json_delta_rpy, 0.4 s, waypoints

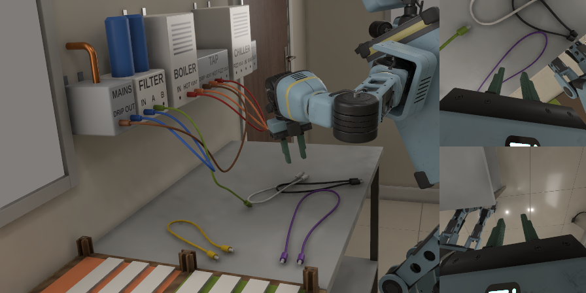R 370 -340 231, 0 1 -100, 44 -90 -1, 35. L 255 421 161, -6 -16 -98, -58 -80 17, 35. Base. Camera -552 1588 613, 66 -70 -28, -74 -67 -7

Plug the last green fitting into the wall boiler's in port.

{"right": {"position": {"x": -0.2, "y": 0.4, "z": -1.1}, "rotation": {"roll": -0.1, "pitch": 0.2, "yaw": -0.6}}, "left": {"position": {"x": 19.6, "y": 2.0, "z": -101.2}, "rotation": {"roll": 1.3, "pitch": 7.1, "yaw": -15.1}}}
